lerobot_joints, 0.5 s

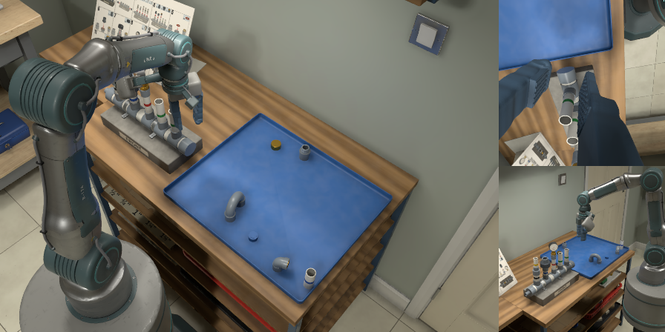R joints -16 6 112 1 61 -46, 448 121 258, 0 1 -100, -88 48 1, 36. Torso joints 96. Base. Camera -138 -607 1209, 48 40 -78, 65 -76 1
{"j1.pos": -15.8, "j2.pos": 6.4, "j3.pos": 112.0, "j4.pos": 0.8, "j5.pos": 61.4, "j6.pos": -45.9, "grip.pos": 40, "t1.pos": 96.0, "forward.pos": 0.0, "left.pos": 0.0, "turn_left.pos": 0.0}

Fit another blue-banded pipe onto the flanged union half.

{"j1.pos": 0.9, "j2.pos": 4.7, "j3.pos": 120.7, "j4.pos": 0.4, "j5.pos": 54.4, "j6.pos": -63.3, "grip.pos": 40, "t1.pos": 96.0, "forward.pos": 0.0, "left.pos": 0.0, "turn_left.pos": 0.0}
